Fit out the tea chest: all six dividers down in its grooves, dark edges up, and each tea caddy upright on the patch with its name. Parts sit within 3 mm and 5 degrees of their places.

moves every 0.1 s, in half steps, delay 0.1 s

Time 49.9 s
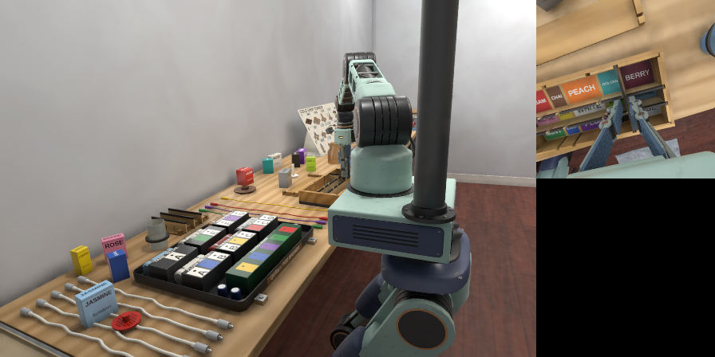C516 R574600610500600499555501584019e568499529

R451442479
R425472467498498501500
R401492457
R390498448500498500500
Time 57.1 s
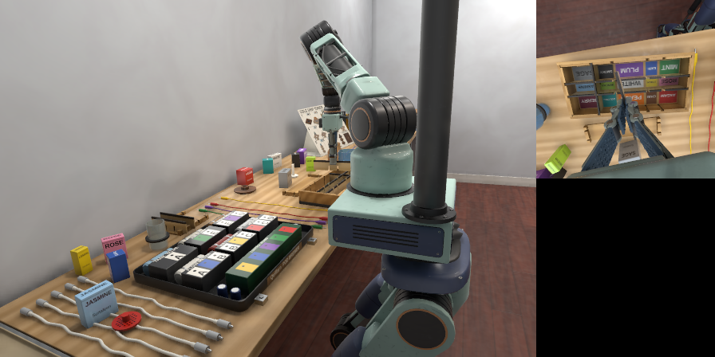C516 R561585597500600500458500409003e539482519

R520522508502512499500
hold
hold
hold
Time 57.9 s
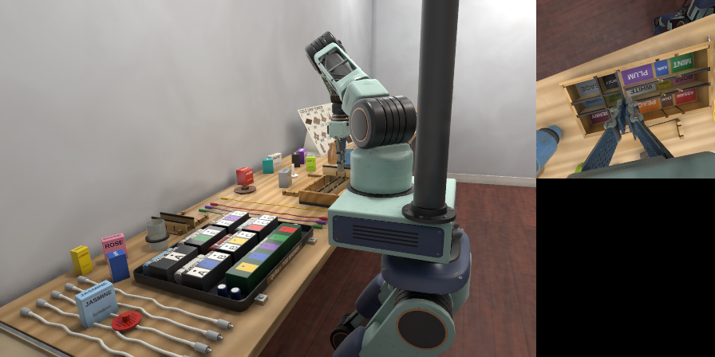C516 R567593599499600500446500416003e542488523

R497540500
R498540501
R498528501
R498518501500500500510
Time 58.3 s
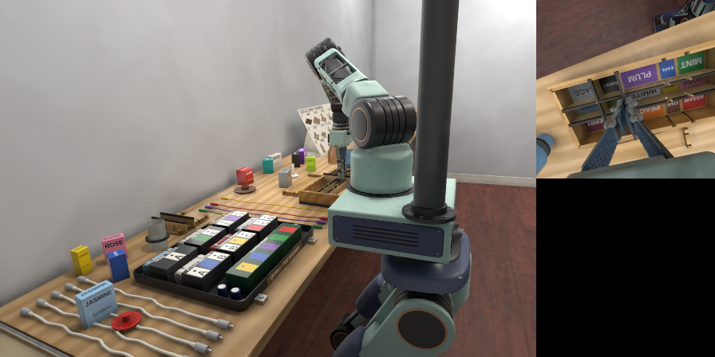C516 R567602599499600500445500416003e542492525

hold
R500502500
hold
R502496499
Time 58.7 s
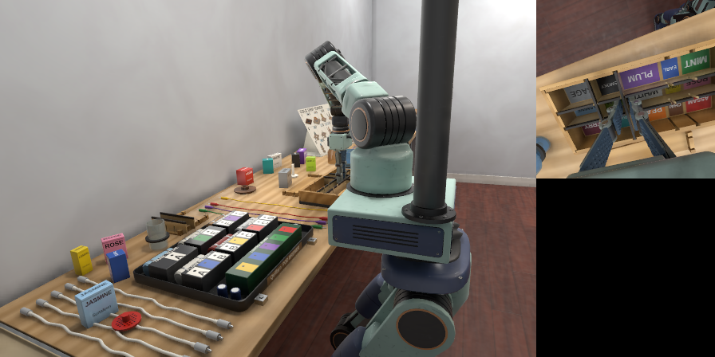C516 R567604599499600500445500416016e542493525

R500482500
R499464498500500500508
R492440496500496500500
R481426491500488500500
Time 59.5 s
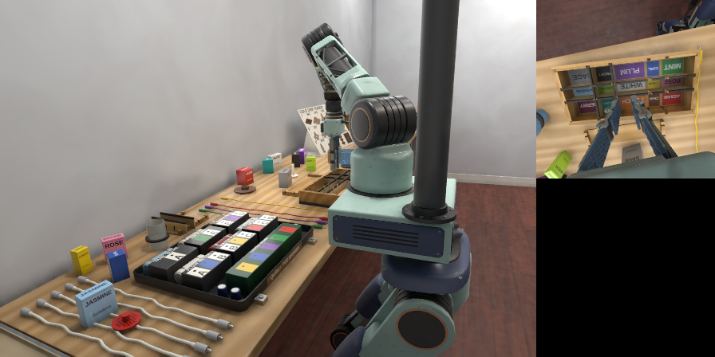C516 R558589595499600500463500407024e537481518

R383500446500430500500
R384500447500430500500
R385500449499430498500
R385500449497430500500
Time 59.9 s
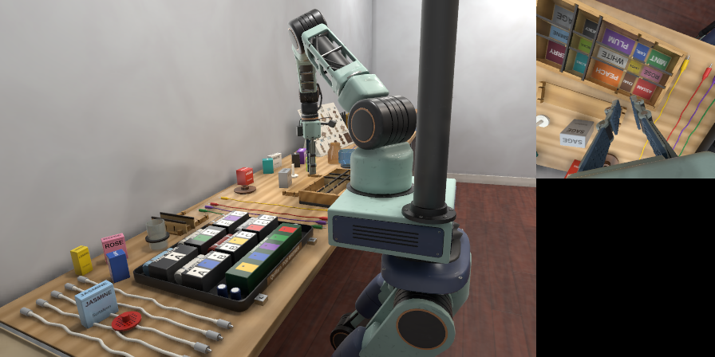C516 R533588584499600500515500401024e528473509

R382500449498430501500
R384500447500430500500
R384500447500430500500
R385500449500430500500e478496479
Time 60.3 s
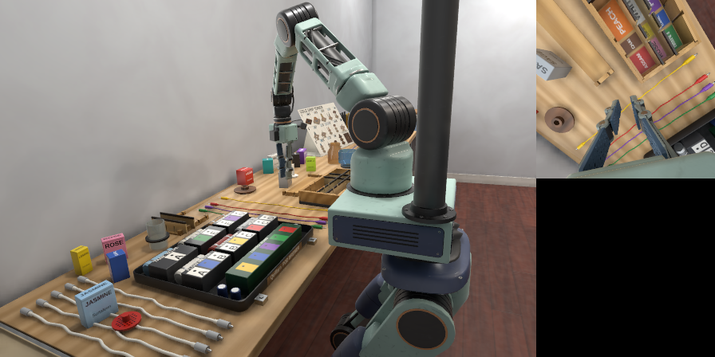C516 R511588574500600500558500419024e521469501

R384500447498430501500
R382500449498430501500
R384500447500430500500
R384502447500430500500
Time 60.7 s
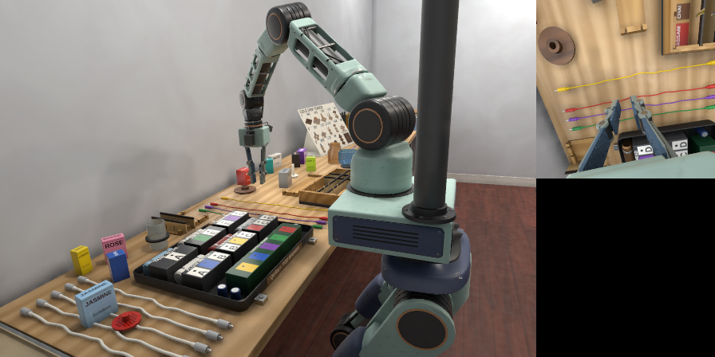C516 R482588561500600499594500466024e515470496

R384500447500430500500
R385500449500430500500
R384500447500430500500
R384500447498430501500
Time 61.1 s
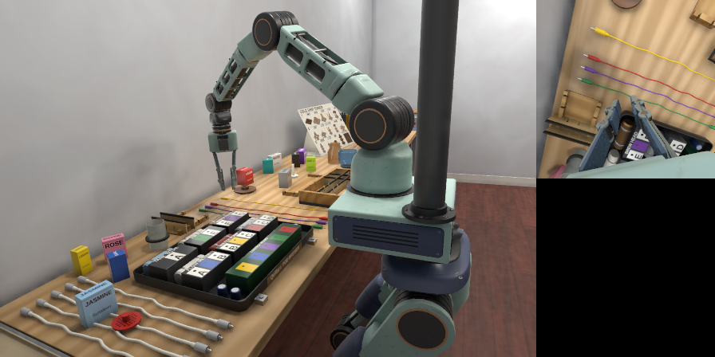C516 R456588550501600500598499520024e506474493

R383500446500430503500
R384502447501430502500
R394508450501434502500
R407516458500442500500
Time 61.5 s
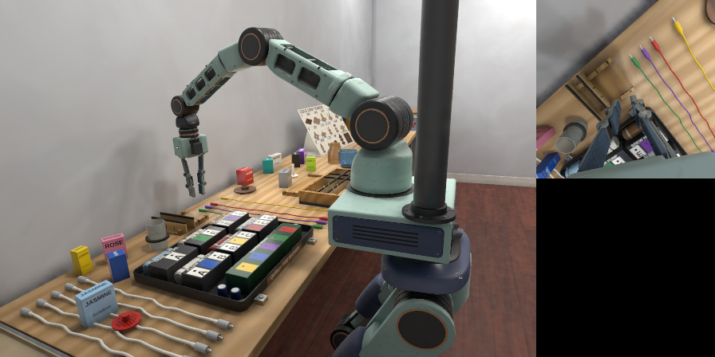C516 R431588539501600500574499567024e496484491

R433524471500460500500
R457530481500476503500
R483522493500488503500
R493508497
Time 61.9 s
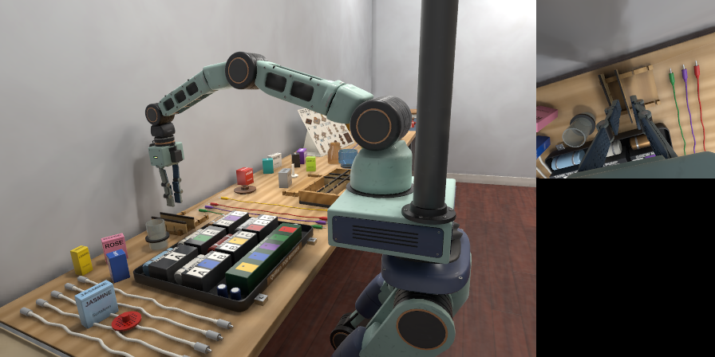C516 R416593532501600500549499587024e488497490

hold
hold
R501514502
R501528502501502502500
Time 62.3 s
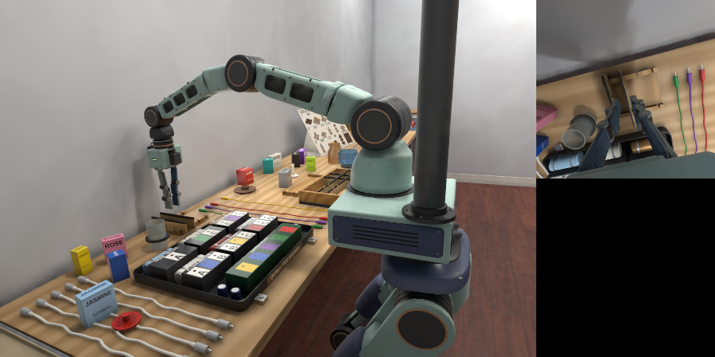C516 R415594531500600500547500588024e487498490

R501540502
R500542500
R502538499
R500526500498500501476
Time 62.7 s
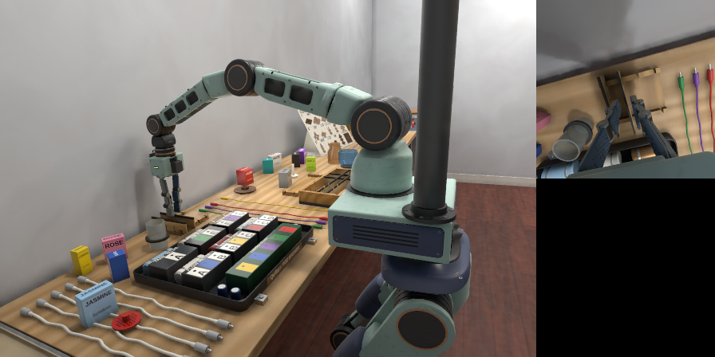C516 R415602532500600500548500588024e487501491

R500512500
R500502500500500500500
R500500500
hold
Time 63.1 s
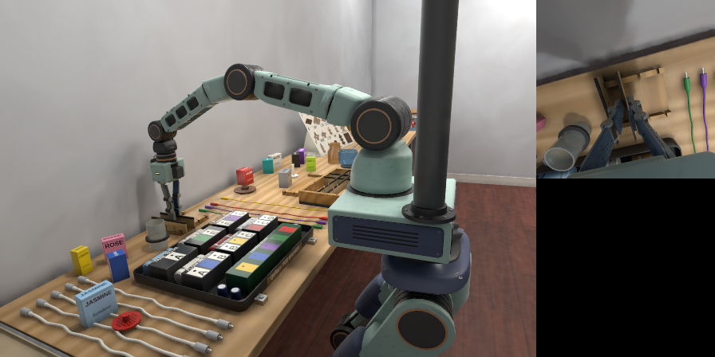C516 R415605532499600500548501588013e486503491

hold
R500498500
R500482500
R500462500
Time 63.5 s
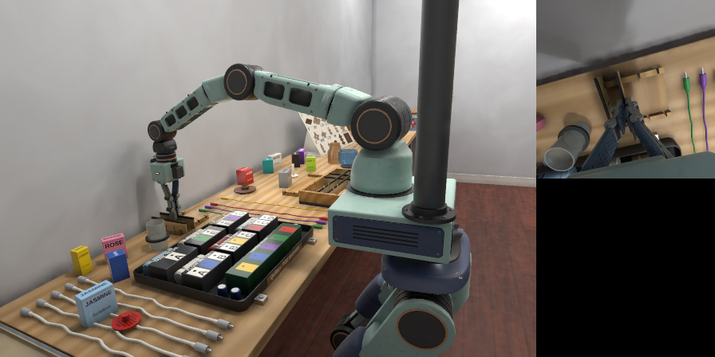C516 R415605532500600500548500588003e486503491

R500430500
R506408501500504500500
R523412508499514498500
R545436515499528498500
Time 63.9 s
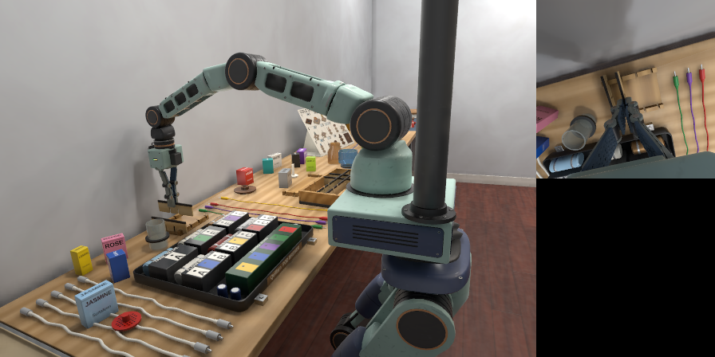C516 R415591532499600500548500587003e489495490

R574468528500548500500
R600488537500566500500
R615500541498576501500
R622500544499580498500
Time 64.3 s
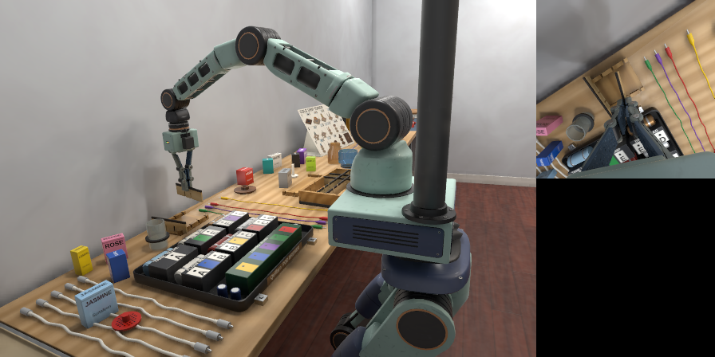C516 R430583537499600501575500566003e497480489

R624498544499582498500
R624500544499582498500
R622500544499580498500
R623500545500582500500
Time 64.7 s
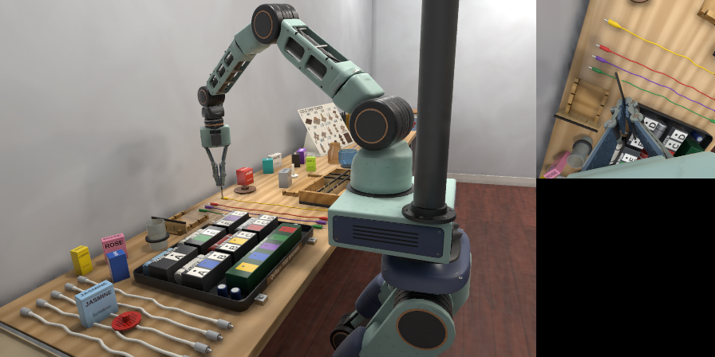C516 R457583546499600500599501511003e508469489

R624500544500582500500
R623500542499580498500
R624500544499582498500
R623500545500582500500
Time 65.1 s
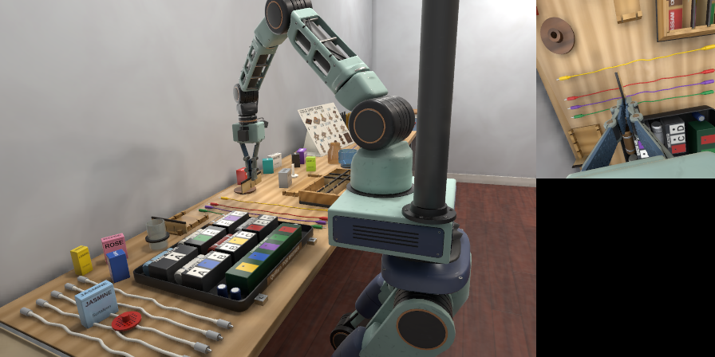C516 R484583555500600500587500451003e516463490

R622500544502580499500
R622500544500580497500
R624500544499582498500
R623500542500580500500
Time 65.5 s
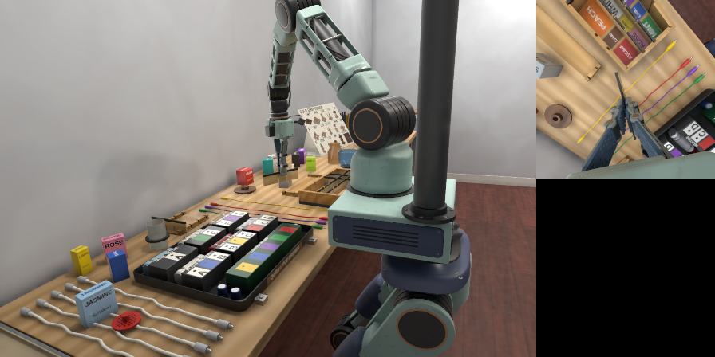C516 R511583565500600500542500409003e522462494

R623500542502580499500
R621502542502578499500
R612514541500574500500
R599524535500566500500
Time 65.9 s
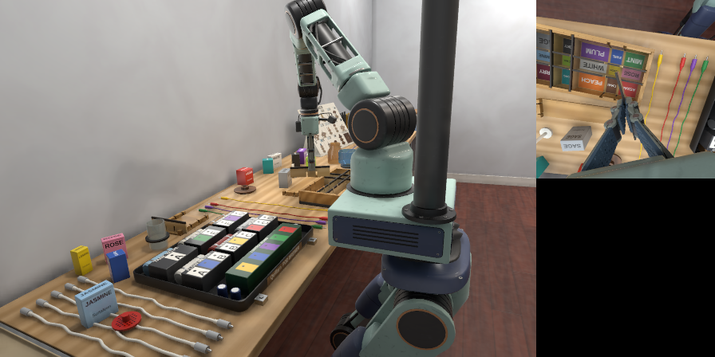C516 R538583574500600500482500402003e528466501

R573534527502548499500
R545536515502530499500
R520524508
hold
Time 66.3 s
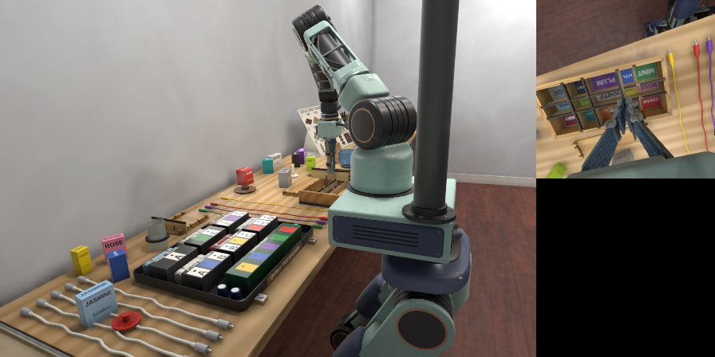C516 R555590580500600499446499416003e532473510

R500500500502500499500
hold
hold
R499512498498500501500
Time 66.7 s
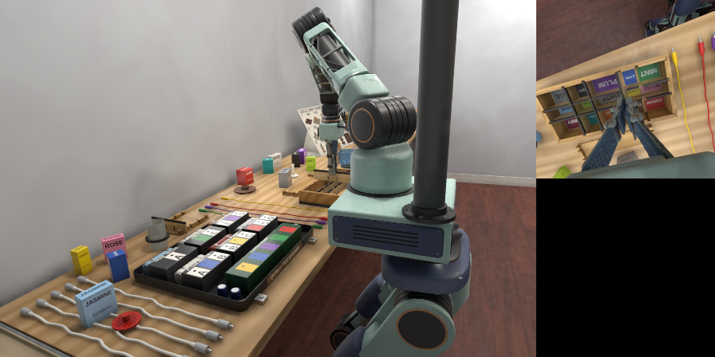C516 R556591580501600500445501416003e532473510

R499526498500500503500
R500536500
R500540500
R500540500
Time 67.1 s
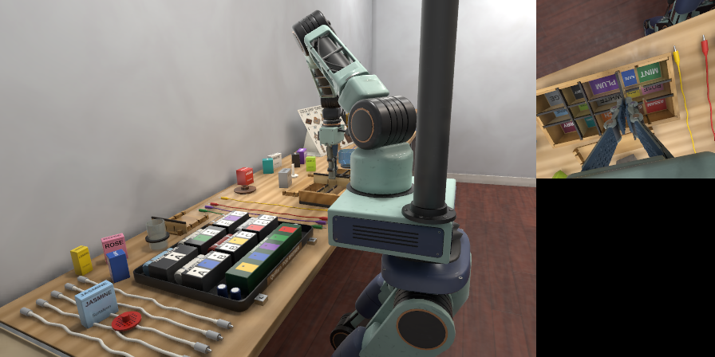C516 R555595580499600500445500417003e532475512

R500538500
R500526500
R500516500500500500510
hold
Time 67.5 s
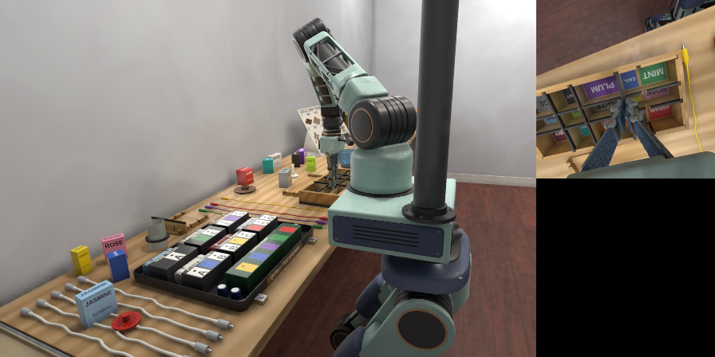C516 R555603580499600500445500416003e532479515

hold
hold
R499496498
R500482500
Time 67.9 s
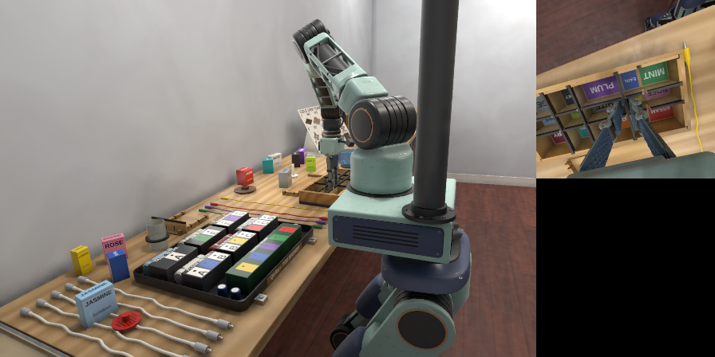C516 R555604580499600500445500416016e532480515

R497464500500500500508
R490440497500494500500
R479424491500486500500
R454442481500470500500
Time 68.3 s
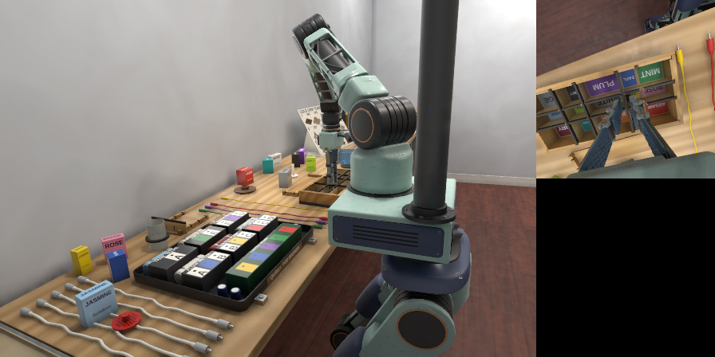C516 R554596580499600500446500416024e532475512

R426474469499452498500
R401494460499436498500
R386498453497428500500
R381500450497424500500
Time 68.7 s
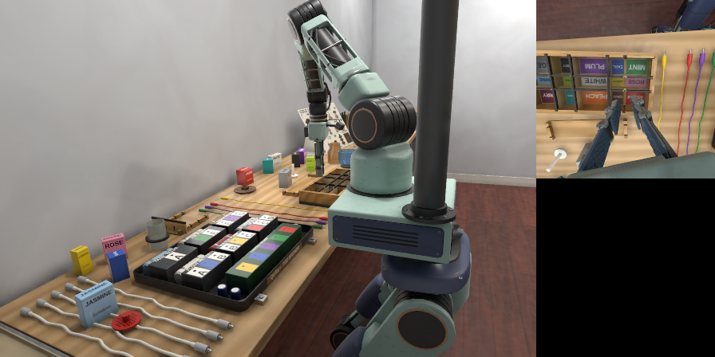C516 R540588573500600500478500402024e528467503

R381500450500422500500
R381500450500422500500
R381500450500422500500
R379502451498424501500
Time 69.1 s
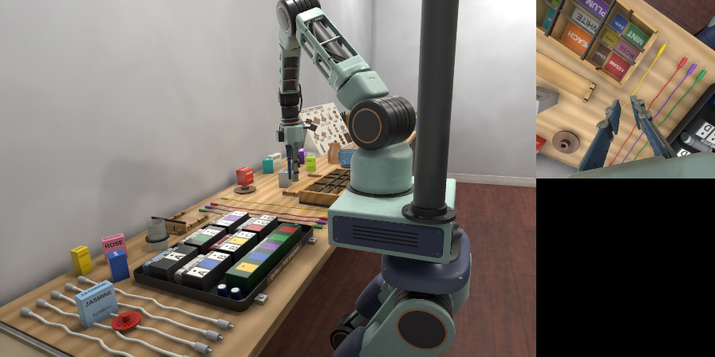C516 R517588564500600500528500404024e521464495

R381500450498424501500
R382500451500422500500
R381500450500422500500
R381500450500424500500
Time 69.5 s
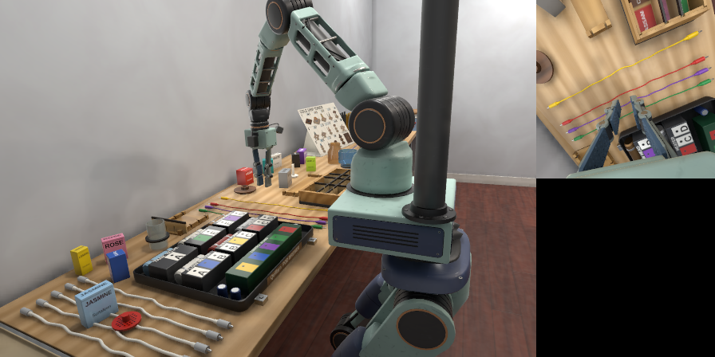C516 R488588552501600500582499442024e515464489

R381500450500424500500e472518495
R381500450500424500500e472522498
R382500451498424501500e465528495
R382502451498424501500e460534496
